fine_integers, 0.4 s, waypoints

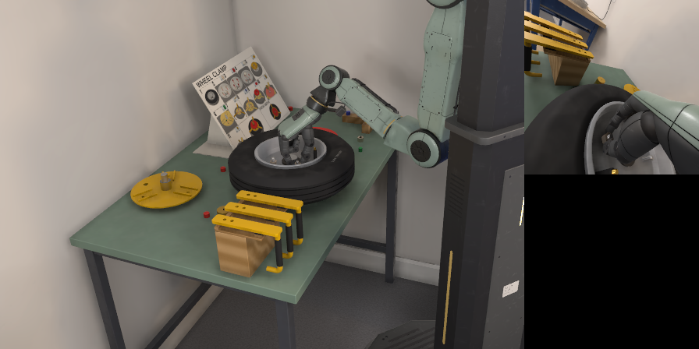R 432 228 850, 0 0 -100, 25 97 0, 4, tips 16 40 149, 24 72 150, 8 54 83, -14 51 75. Base. Camera -956 907 1647, 82 -33 -47, -42 -91 -8
43244,22760,85021,-3929,-31150,-54,367,1603,4001,14890,2440,7181,14988,849,5374,8316,-1409,5062,7501,0,0,0

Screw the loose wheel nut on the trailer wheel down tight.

43234,22714,85035,-3940,-31156,-44,984,2028,3439,14899,2138,7647,15003,849,5371,8246,-1408,5059,7422,-1,0,0
